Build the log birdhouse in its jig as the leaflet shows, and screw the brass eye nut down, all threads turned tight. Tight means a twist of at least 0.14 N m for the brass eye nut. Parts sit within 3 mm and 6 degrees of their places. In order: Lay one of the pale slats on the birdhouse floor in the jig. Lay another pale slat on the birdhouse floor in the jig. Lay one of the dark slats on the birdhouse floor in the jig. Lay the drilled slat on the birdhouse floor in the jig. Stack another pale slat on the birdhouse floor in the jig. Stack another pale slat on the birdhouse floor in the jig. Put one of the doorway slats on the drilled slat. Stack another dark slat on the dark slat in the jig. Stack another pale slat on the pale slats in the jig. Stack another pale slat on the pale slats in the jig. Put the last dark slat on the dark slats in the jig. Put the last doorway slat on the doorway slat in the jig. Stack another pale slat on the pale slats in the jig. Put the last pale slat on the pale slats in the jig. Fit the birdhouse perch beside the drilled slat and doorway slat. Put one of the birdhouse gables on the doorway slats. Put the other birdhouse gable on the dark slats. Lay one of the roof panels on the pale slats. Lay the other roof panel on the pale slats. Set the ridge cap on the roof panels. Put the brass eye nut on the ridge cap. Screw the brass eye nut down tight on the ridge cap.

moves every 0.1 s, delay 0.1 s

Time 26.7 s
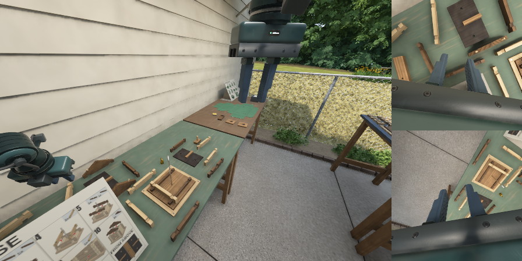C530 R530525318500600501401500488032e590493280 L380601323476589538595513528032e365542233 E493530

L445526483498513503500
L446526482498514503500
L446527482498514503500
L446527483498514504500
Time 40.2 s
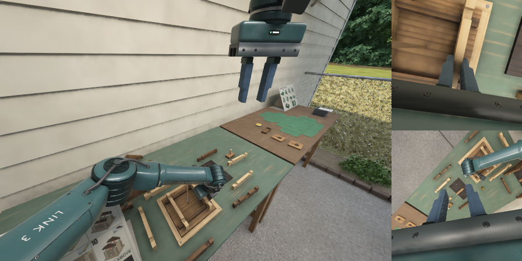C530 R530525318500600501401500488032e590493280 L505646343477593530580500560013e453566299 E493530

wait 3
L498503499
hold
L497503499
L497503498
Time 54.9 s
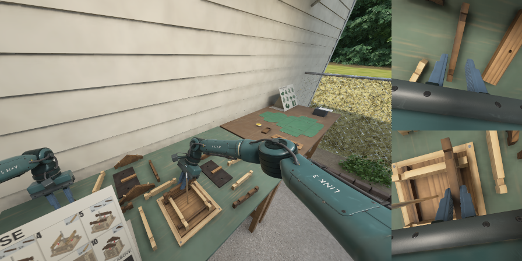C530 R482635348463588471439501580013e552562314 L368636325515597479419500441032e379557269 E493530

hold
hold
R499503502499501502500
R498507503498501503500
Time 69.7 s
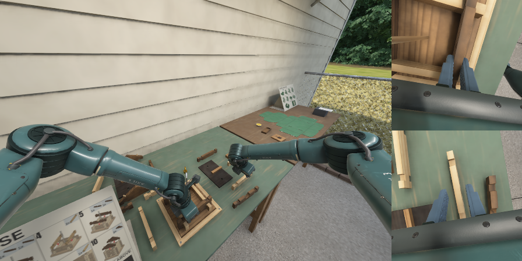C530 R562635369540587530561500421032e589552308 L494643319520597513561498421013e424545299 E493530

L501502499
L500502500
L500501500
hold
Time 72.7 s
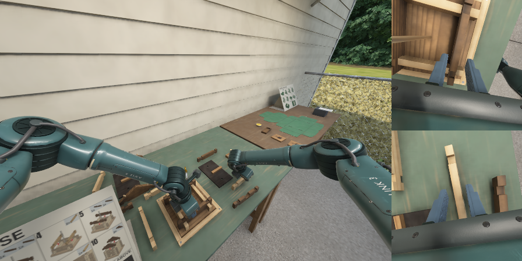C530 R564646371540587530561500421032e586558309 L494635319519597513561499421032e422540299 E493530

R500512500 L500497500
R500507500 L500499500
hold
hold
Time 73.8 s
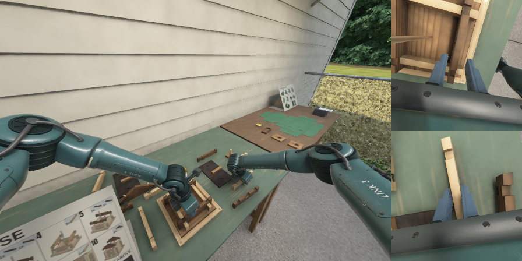C530 R564650371540586530561500421014e584561309 L494634319519597513561499421032e422539298 E493530

hold
hold
R500497500 L499495500
R499494500 L498487500
R495488498500496500500 L494474502500498500500
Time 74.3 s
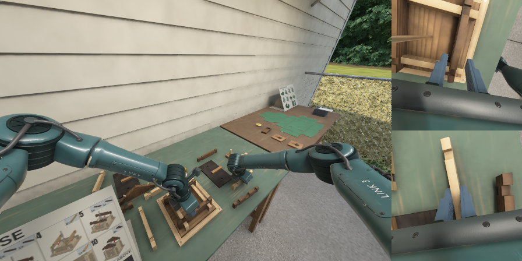C530 R564649371540587530561500421013e584561309 L494632319519597513561499420032e422539298 E493530

R488483495500491500500 L487464505501496499500e484475490
R479478492500484500500 L475460509501493499500
R469475488500477500500e509480498 L463461512502489498500
R459474485500470500500e506478499 L453467516502487498500
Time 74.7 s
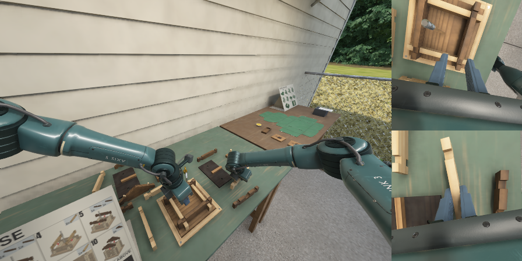C530 R557642368534587537574500433013e587557308 L486618322519597516567499425032e414529294 E493530

R452474482500465500500e505479499 L447473518502485498500
R449475480499463500500e504482498 L444476519503484498500
R448475479499462501500e503483498 L443476520504484498500
R448476479500462501500e498483500 L443477520503484498500
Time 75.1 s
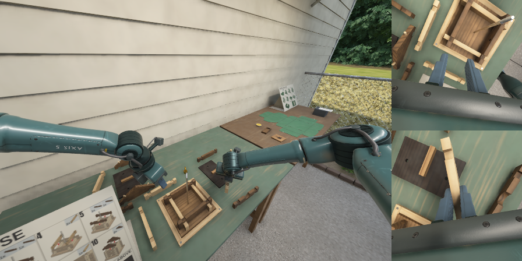C530 R537631361512587549597499478013e589549307 L464606330518595524582499442032e397524282 E493530

R448477478500463501500e498483500 L443479519503484498500
R450480478500464501500e493487502 L443483520504484499500
R453486478500466501500e491489503 L442491520504483499500
R460499481500471500500 L442503520504483499500e478520480
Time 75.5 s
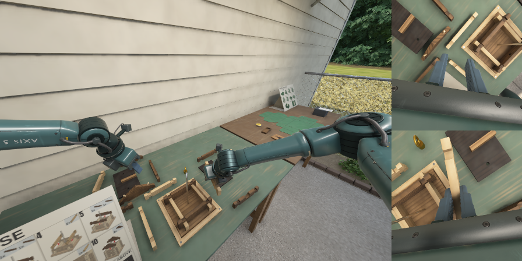C530 R515622351485586548595500531013e588541308 L439598338514593533593499463032e384523269 E493530

R468513485499477500500 L441514519504483499500
R478523490499484500500 L442522519503484500500
R488527494500490501500 L444525519504484500500e490523492
R495521497500495501500 L445527519504484500500
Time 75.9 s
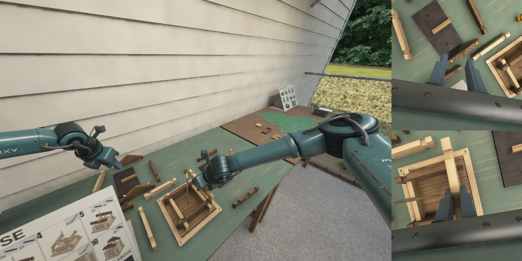C530 R503628345471587540581500558013e583542310 L415604346506591540599499486032e376531262 E493530

R498513499 L443528518504484500500
R499506499 L444527518504485501500
L444528517504485501500
L448530517504485501500
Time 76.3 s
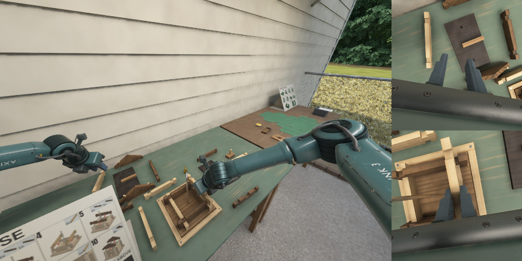C530 R502633345470587539579500561013e581547311 L391616354496589545600500509032e374540261 E493530

L453532515504486501500
L465533512503490501500e508515514
L478532508502494501500
L490526504
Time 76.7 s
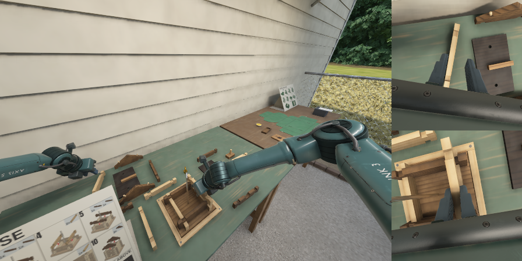C530 R502633345470587539580500561013e581547311 L372631360487587548596500527032e377548267 E493530

L498517502
L501508501
hold
hold
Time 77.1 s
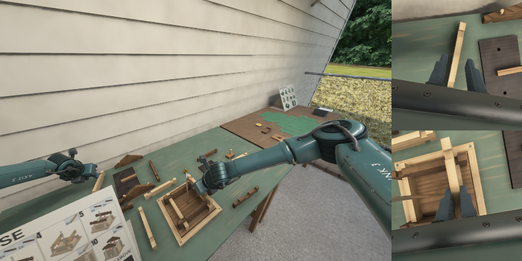C530 R502633345470587539580500561013e581547311 L371636360486587548596500527032e378551268 E493530

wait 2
R500502504501500499500
R499505507502501499500
R499507505
R499506501
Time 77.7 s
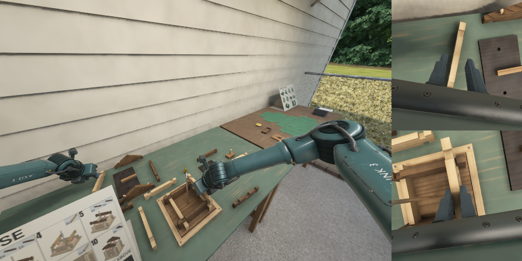C530 R502634347471586541580499560013e580548311 L372636360486587548596500527032e378551268 E493530

R500503500
hold
hold
R500503500
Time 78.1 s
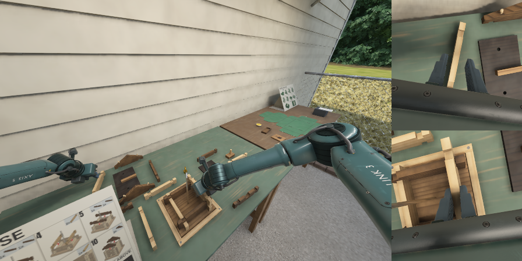C530 R502636347471586541580499560013e580549311 L372636360486587548596500527032e378551268 E493530

R500506500
R501505500
R501502501
hold
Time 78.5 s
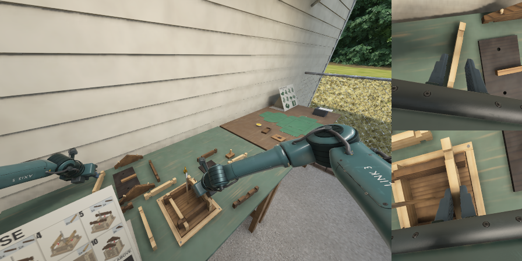C530 R502637347471586541580499560013e580550312 L372636360486587548596500527032e378551268 E493530

hold
R500501500500499500500
R500500500499499499500
hold
R500499500500500500500
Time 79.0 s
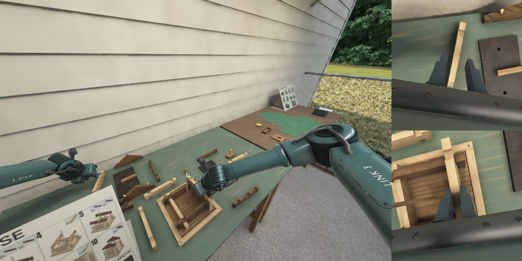C530 R502637347471587540580499560013e579550312 L372636360486587548596500527032e378551268 E493530

R500500499501500501500
R500501499502500502500e500500500
R500501500
hold
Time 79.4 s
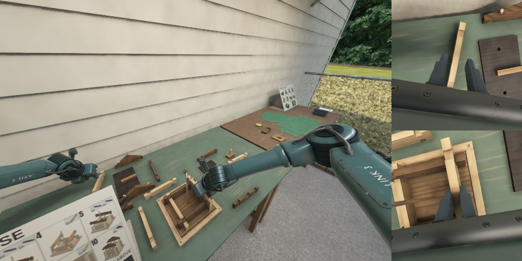C530 R502637347470586541580499560013e580549311 L372635360486587548596500527032e378551268 E493530

hold
hold
R500502500
R500503501
R500504501
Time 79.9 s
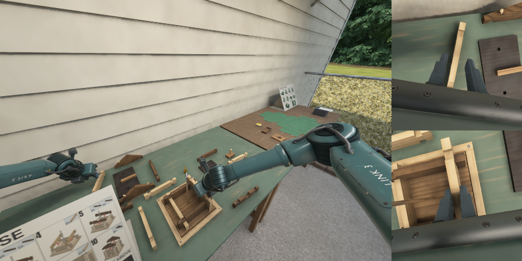C530 R502638347470586541580499560013e580550312 L372635360486587548596500527032e378551268 E493530

R500503500
hold
hold
R500501500500500500519
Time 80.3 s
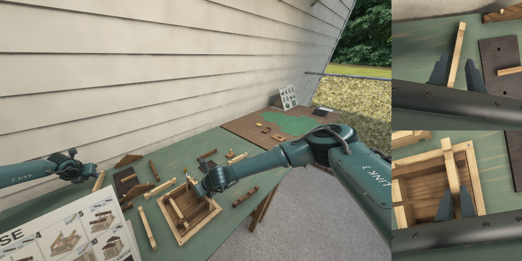C530 R502638347470586541580499560013e579550312 L372635360486587548596500527032e378551268 E493530

hold
R500500501
hold
L500501500
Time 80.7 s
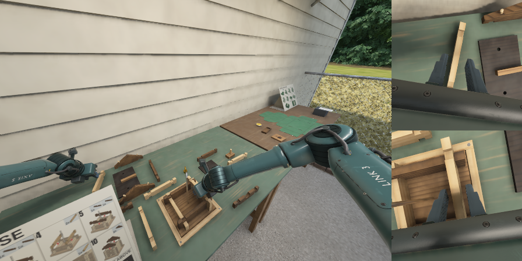C530 R502639347470586541580499560032e579550312 L372635360486587548596500527032e378551268 E493530

R500497500 L500504501
R500493500 L500510502
R500488500 L500518503
R500484500 L500525504
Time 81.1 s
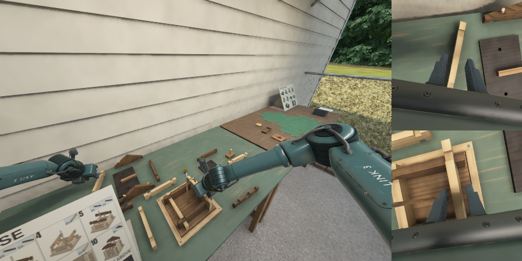C530 R502637347470586541580499560032e580548311 L371638361486587548596500527032e379553270 E493530

R500482500 L500528503
R500482500 L500526501
R500487500 L500519500
R500492501 L500512500
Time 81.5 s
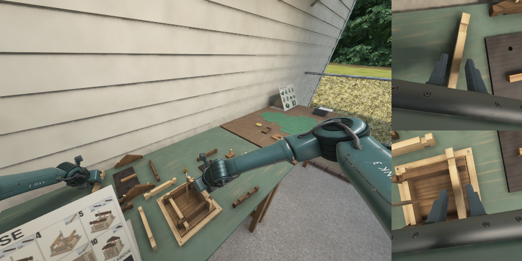C530 R502629347470586541580499560032e582544311 L372649362486587548596500527032e382560273 E493530

R500497500 L500506500
hold
L500500500
hold
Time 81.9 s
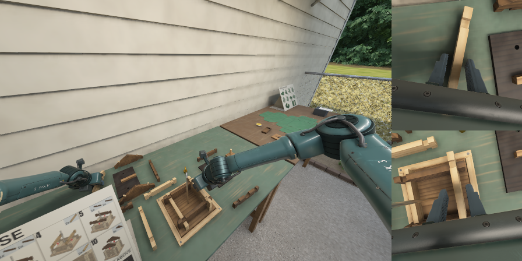C530 R502628347470586541580499560032e582544311 L372651362486587548596500527032e383561273 E493530

L500500500500500500468
L500500500
hold
hold
hold
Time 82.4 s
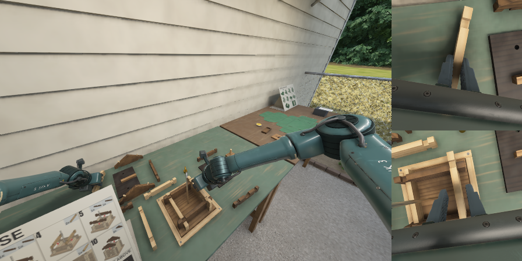C530 R502628347470586541580499560032e582544311 L372651362486587548596500527013e383561273 E493530

hold
R500499499 L500499500
R503498497500498499500 L500496500
R507497493499494499500 L501492500
R513496484497488498500 L505483501e497485498
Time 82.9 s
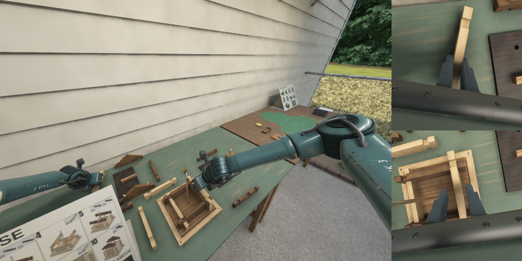C530 R503627346470586540578498562032e583542310 L372650362486587548596500527013e382560273 E493530

R519494476496483498500e526492488 L511474502e495480497
R527494466495477499500e540499480 L520464503e492480494
R532496458494473501500e549508471 L527457503e493480493
R532497455495471504500e551511465 L532454504
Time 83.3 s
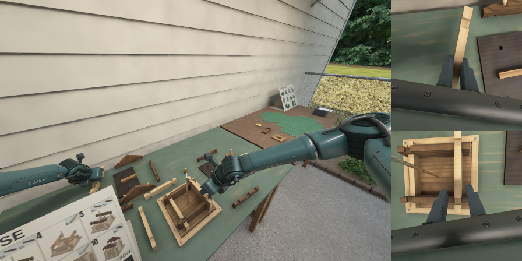C530 R512626334462589525558502581032e599542302 L378639363486587548596500527013e380552271 E493530

R531498456496471507500e546511462 L534456504
R529497461499473511500e545513456 L531462504
R527495466503476514500e542519451 L527467504
R525494473505479515500e535524449 L521474502
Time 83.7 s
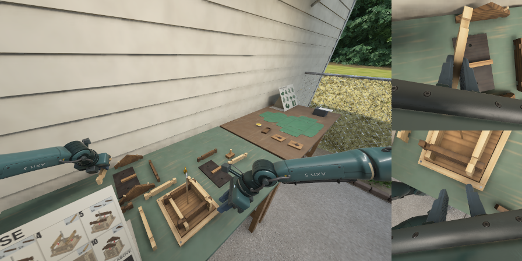C530 R523625318449586506525509596032e614545289 L390623364486586548596500527013e380545271 E493530

R522493480506483514500 L515481502
R517494488506488511500 L508490501
R510496494506493508500
R505498498504496505500
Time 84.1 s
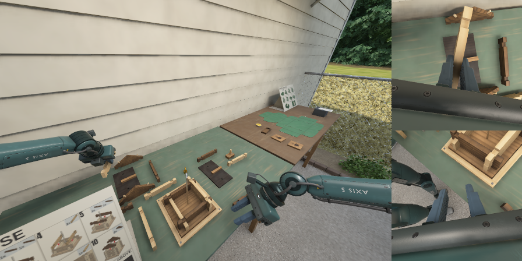C530 R532622309432574497500503600032e625553271 L396615365486587548596500527013e380541272 E493530

hold
hold
hold
L500500500
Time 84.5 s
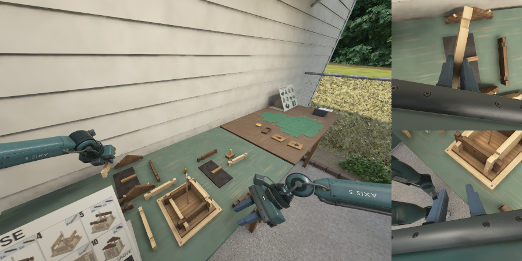C530 R534622309429571497496500600032e627553268 L396615365486587548596500527013e381541271 E493530

hold
L501500501
hold
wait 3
B500498502
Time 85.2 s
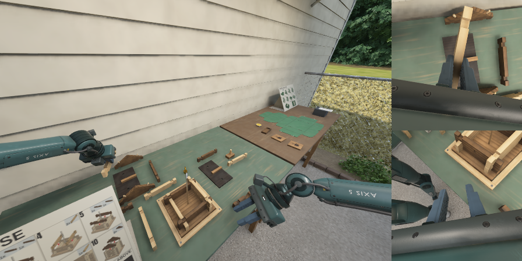C530 R534622309429571497496500600032e627553268 L397615365486587548596500527013e381541272 E493530

B501495504
B502491508
B503487511
B504484514
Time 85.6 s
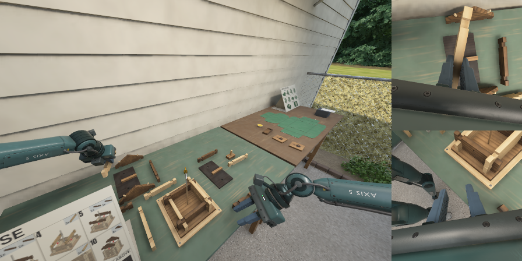C530 R534622309429571497496500600032e626553267 L397615365486587548596500527013e380541272 E493530

B505480517
B506477520
B506474522
B507472524
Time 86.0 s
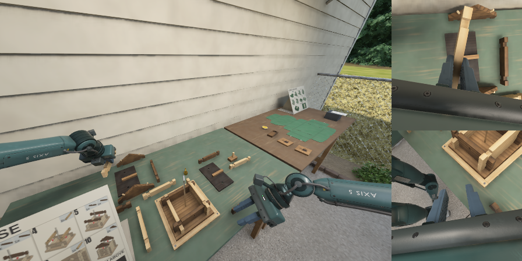C530 R534622309429571497496500600032e627553268 L397615365486587548596500527013e381541272 E493530

B507469527
B508467529
B509465531
B509463532
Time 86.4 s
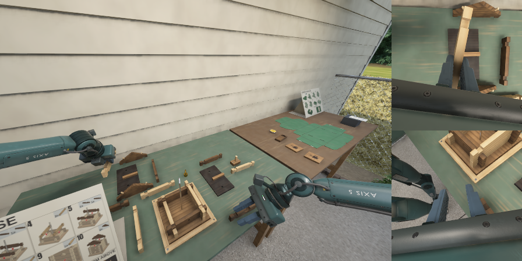C530 R534622309429571497496500600032e627553268 L397615365486587548596500527013e381541272 E493530

B509462533
B510461534
B510461534
B510461534
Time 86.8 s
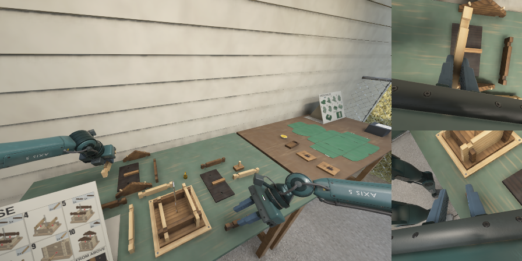C530 R534622309429571497496500600032e627553268 L397615365486587548596500527013e381541272 E493530

B510461534
B510461534
B510462533
B509464532
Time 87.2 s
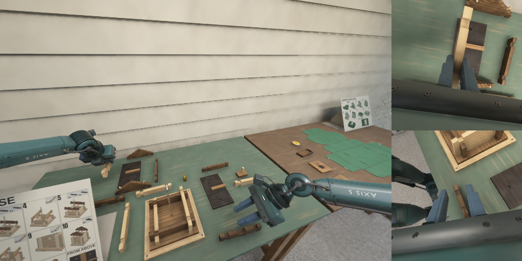C530 R534622309429571497496500600032e625553266 L397615365486587548596500527013e379541273 E493530

B509465530
B508467529
B507469527
B507472525
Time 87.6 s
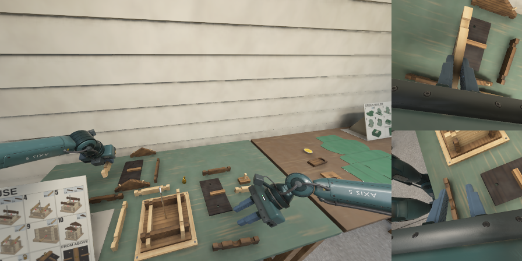C530 R534622309429571497496500600032e626553268 L397615365486587548596500527013e381541272 E493530

B506474522
B505477520
B504481517
B504484514
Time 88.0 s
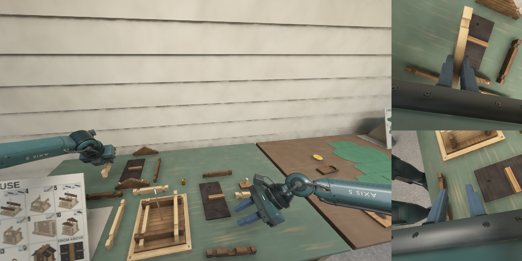C530 R534622309429571497496500600032e626553268 L396615365486587548596500527013e380541272 E493530

B503488510
B502491507
B501495504
hold
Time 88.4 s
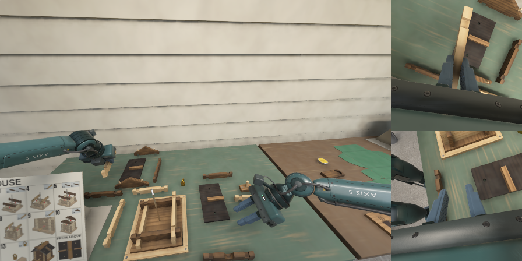C530 R534622309429571497496500600032e626553268 L397615365486587548596500527013e381541272 E493530

hold
R499503495 L502496498
R499508488 L506491495500501500500
R498515476 L512483489500502500500
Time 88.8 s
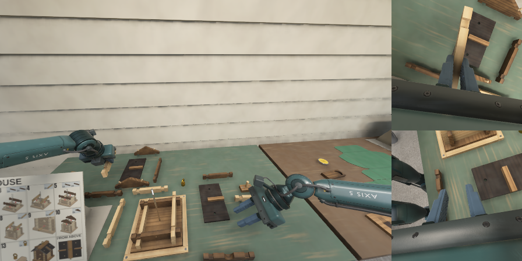C530 R534623307429571497496500600032e627553268 L397614364486587548596500527013e381541271 E493530

R497521467 L517476484500502500500
R497523465 L524470477500503500500
R497522470 L531469470499504500500
R498517480 L535477466499505500500
